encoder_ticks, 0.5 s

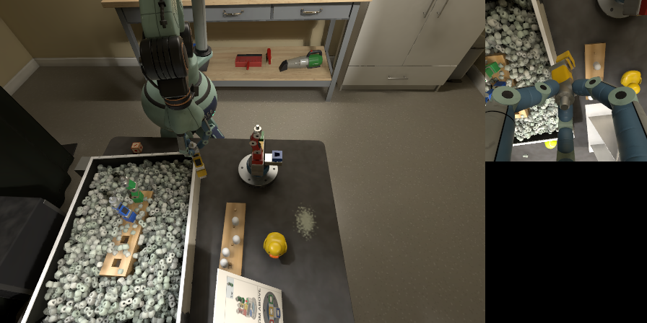R joints 48 10 109 7 54 -43, 289 -323 302, 2 -3 -100, 99 -16 2, 18, tips 0 -17 146, 15 8 146, -15 8 146. Torso joints 273. Base. Camera 640 -603 802, -34 49 -81, 86 51 -5
2597,2164,3289,2128,2660,1560,18,0,-17,146,15,8,146,-15,8,146,273,0,0,2048

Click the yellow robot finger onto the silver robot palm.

2504,2098,3338,2119,2665,1408,3,-1,-7,141,8,1,142,-4,-1,139,273,0,0,2048
